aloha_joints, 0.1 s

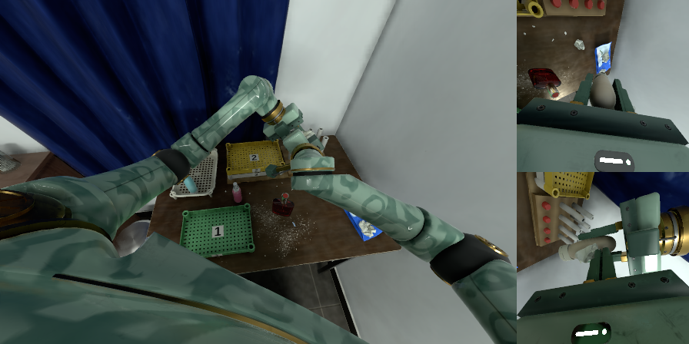R joints 61 10 -76 108 27 -97 -35, 523 76 293, 86 29 -42, 8 73 67, 2. L joints 52 22 -33 87 103 -99 -93, 552 69 255, 13 -69 -71, 27 -67 69, 35. Torso joints 358. Base. Head 24 53. Camera 127 31 637, 56 24 -80, 40 -92 0
[0.908, 0.377, -0.582, 1.524, 1.802, -1.730, -1.618, 0.32, 1.069, 0.167, -1.333, 1.888, 0.469, -1.688, -0.610, 0.02, 0.358, 0.000, 0.000, 0.000, 0.414, 0.918]

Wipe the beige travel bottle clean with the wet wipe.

[0.906, 0.374, -0.586, 1.527, 1.805, -1.730, -1.614, 0.28, 1.047, 0.225, -1.355, 1.917, 0.425, -1.641, -0.604, 0.02, 0.358, 0.000, 0.000, 0.000, 0.414, 0.918]
